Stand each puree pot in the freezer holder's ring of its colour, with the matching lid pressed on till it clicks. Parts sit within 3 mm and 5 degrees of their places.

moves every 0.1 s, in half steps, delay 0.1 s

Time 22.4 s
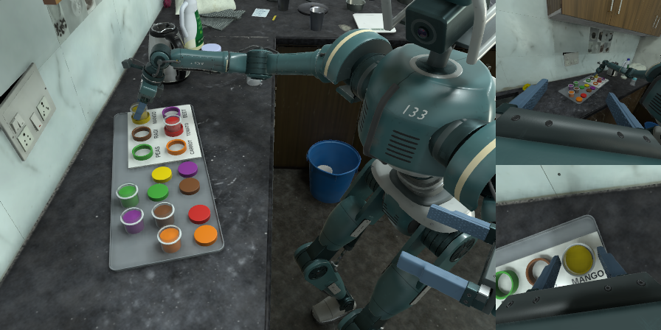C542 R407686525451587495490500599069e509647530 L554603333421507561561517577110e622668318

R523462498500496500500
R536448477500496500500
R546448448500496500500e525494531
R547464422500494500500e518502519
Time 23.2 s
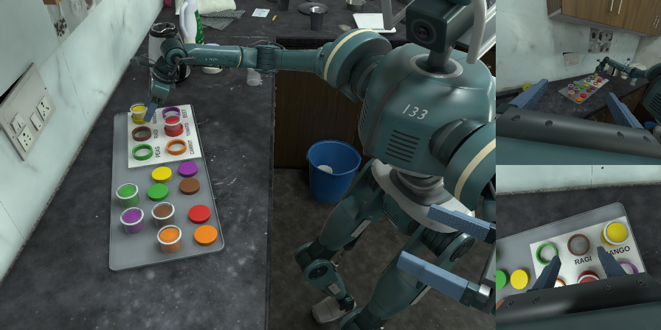C542 R422674501451587492483500599069e515647537 L554603333421507561561517577110e622668318

R535500396499494498500
R535500396500494500500
R535500398500492500500
R535500398499492498500
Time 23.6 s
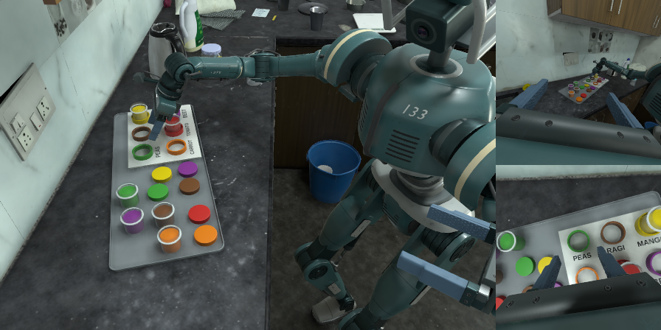C542 R430674479452587490479499598069e511650531 L554603333421507561561517577110e622668318

R535500396499494498500
R535500396500494500500
R535500396502492499500e476524434
R535500398501492497500
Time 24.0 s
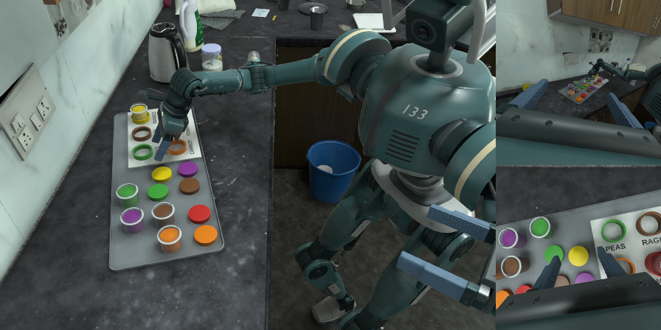C542 R438674456453587488474499596069e506655520 L554603333421507561561517577110e622668318

R537500396499494498500
R537500397500494500500
R535502398500494500500e479498431
R530504400500496500500e479490435
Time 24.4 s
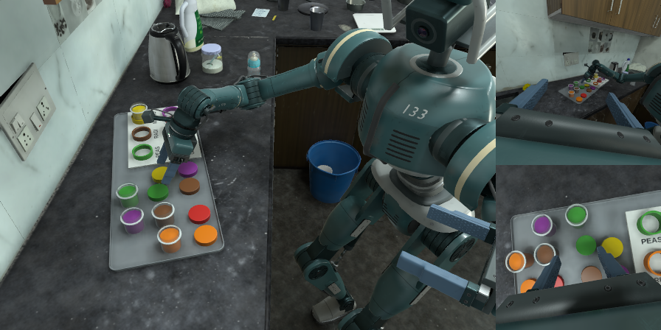C542 R445674434454588486469499595069e501658505 L554603333421507561561517577110e622668318

R526510408499496498500e485494435
R512518433499494498500
R500524461
R496518484500498500500
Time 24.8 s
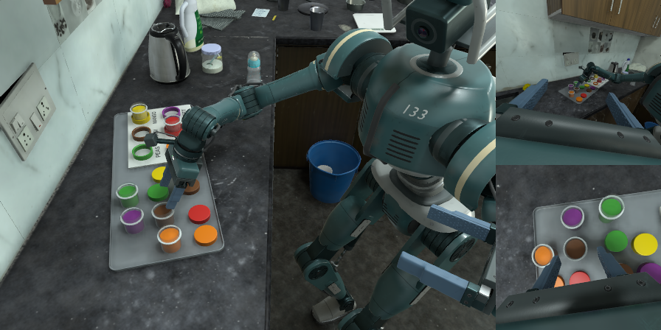C542 R449676417455588484466499594069e498657492 L555603332421507561561517577110e622668318

hold
R500500500
hold
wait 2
R495514498
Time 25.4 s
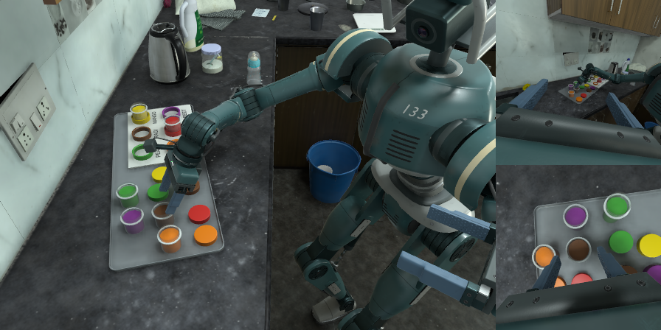C542 R449678416455588484465499594069e498658490 L554603333421507561561517577110e622668318

R490528495498500501500
R485536495
R485536495
R487532494
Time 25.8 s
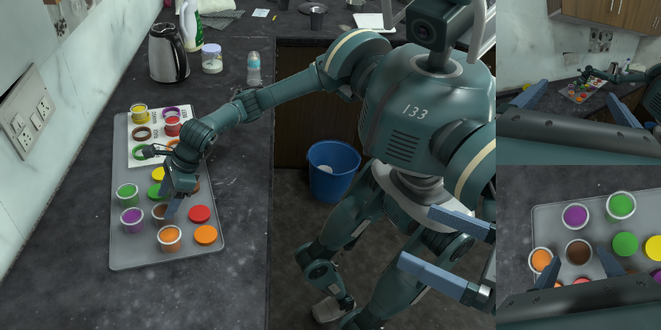C542 R447683415455588484465500594069e499659490 L554603333421507561561517577110e622668318

R490522495
R495510498
hold
hold
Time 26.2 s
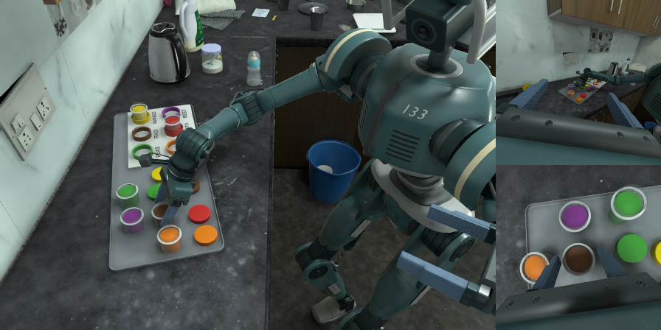C542 R445688414455588484465500594069e500661489 L554603333421507561561517577110e622668318

hold
R498500501500500500497
hold
hold
R500498500500500500497
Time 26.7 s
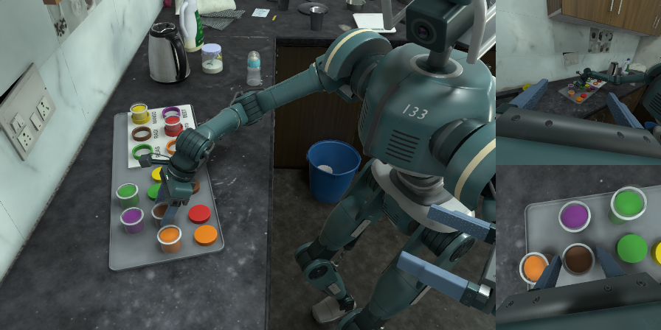C542 R445688414455588484465500594066e500661489 L554603333421507561561517577110e622668318

hold
R500500500500500500497
hold
R500500500500500500497
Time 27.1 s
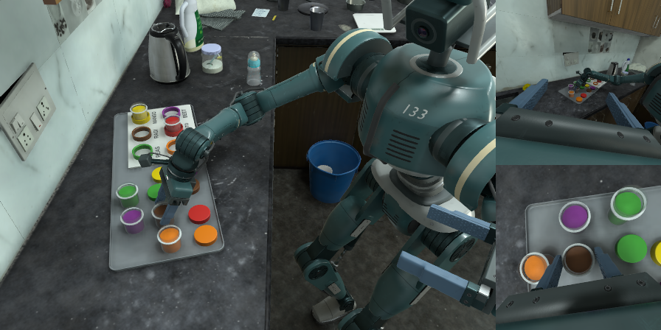C542 R445688414455588484465500594060e500661489 L554603333421507561561517577110e622668318

hold
R502500499500500500497
hold
R500500500500500500497
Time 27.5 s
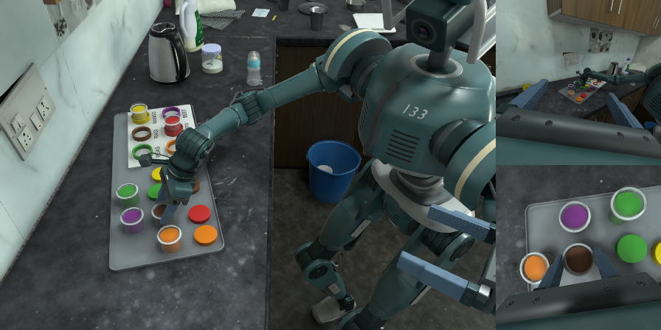C542 R445688414455588484465500594055e500661489 L554603333421507561561517577110e622668318

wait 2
R498490505500500500496
R496472517500500500508
R488464541500502500500
R478470575500504500500
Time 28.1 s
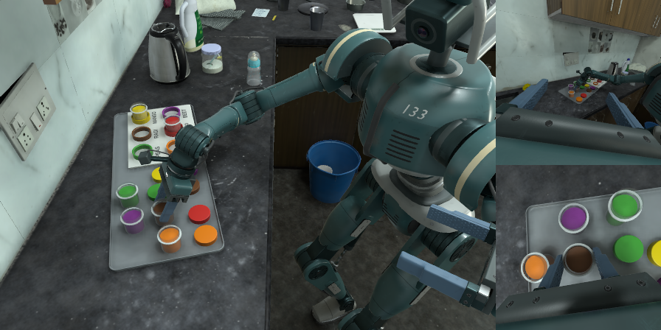C542 R444685416455588483465500594054e499660490 L554603333421507561561517577110e622668318

R469482598
R469490607500504500500
R468494609
R468494609500504500500
